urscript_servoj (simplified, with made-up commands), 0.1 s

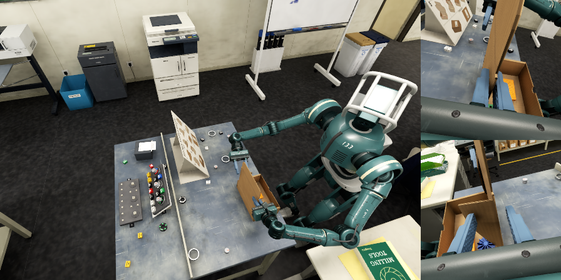R joints 44 24 -27 69 102 -77 105, 565 -88 943, 6 94 -34, 100 -5 5, 46. L joints 52 33 -47 68 120 -70 102, 560 94 947, 3 -94 -34, -100 -2 -2, 8. Torso joints 388. Base. Camera 936 588 2009, -18 -66 -73, -97 25 1
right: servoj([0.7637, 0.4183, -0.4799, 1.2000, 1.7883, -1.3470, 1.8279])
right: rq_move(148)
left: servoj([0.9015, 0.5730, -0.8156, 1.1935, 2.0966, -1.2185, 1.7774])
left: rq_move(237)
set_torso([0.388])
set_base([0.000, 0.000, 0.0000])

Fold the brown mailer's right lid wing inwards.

right: servoj([0.8049, 0.3597, -0.5107, 1.1468, 1.7765, -1.3621, 1.8137])
right: rq_move(230)
left: servoj([0.8997, 0.5706, -0.8159, 1.1959, 2.0980, -1.2186, 1.7765])
left: rq_move(255)
set_base([0.000, 0.000, -0.0001])
